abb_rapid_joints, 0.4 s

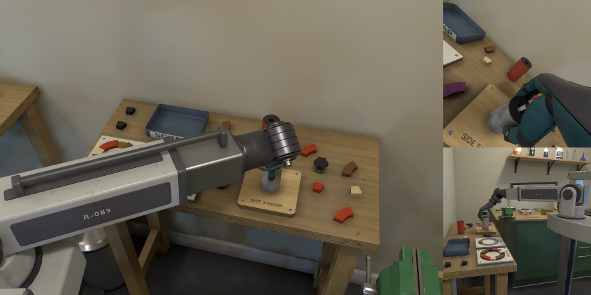R joints 67 86 94 33 -67 -64, 381 -535 96, 0 0 -100, 98 -19 0, 41, tips 15 16 122, 23 73 123, 6 72 122, -8 30 75, -18 32 67. Torso joints 715. Base. Camera -318 -426 883, 70 2 -71, 0 -100 -2
MoveAbsJ [67.4,86.1,94.0,33.2,-67.4,-64.4], vmax, fine, tool0;
g_MoveTo 41.2;
Set_thumb [14.8,15.9,121.8];
Set_index [23.5,72.6,122.9];
Set_middle [5.7,71.6,122.1];
Set_ring [-8.2,30.5,75.4];
Set_little [-17.5,31.5,67.5];
Set_torso [715.0];
Set_base [0.0,0.0,0.0];

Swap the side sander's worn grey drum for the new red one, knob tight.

MoveAbsJ [67.4,89.5,92.4,32.5,-70.3,-62.5], vmax, fine, tool0;
g_MoveTo 25.5;
Set_thumb [19.8,59.9,103.8];
Set_index [21.2,44.6,114.9];
Set_middle [5.7,47.6,113.1];
Set_ring [-8.1,28.9,69.8];
Set_little [-15.6,29.7,60.9];
Set_base [0.0,-0.1,0.0];
